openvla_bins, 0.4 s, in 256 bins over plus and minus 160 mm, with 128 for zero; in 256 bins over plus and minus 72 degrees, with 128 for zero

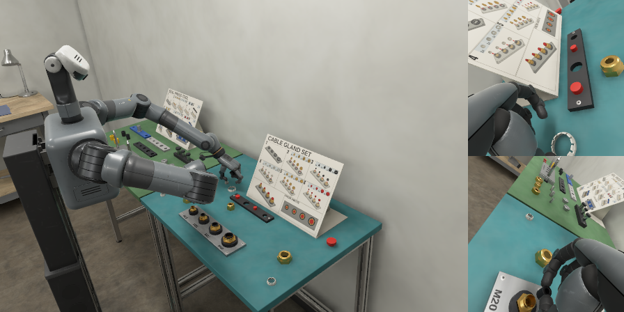R -178 189 1625, 10 88 46, -34 -40 85, 3, tips 17 32 107, 25 57 109, 6 44 71, -13 40 63. L -9 122 1793, 9 89 45, -91 -11 40, 29, tips 17 -16 108, 27 -77 109, 6 -44 75, -13 -40 67. Base. Camera 959, -9 -89 -45

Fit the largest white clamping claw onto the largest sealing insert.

128 129 128 128 128 128 1 128 128 128 128 128 128 128 128 128 128 128 128 128 130 129 128 128 128 76 128 128 128 128 128 128 128 128 128 128 128 128 128 128 128
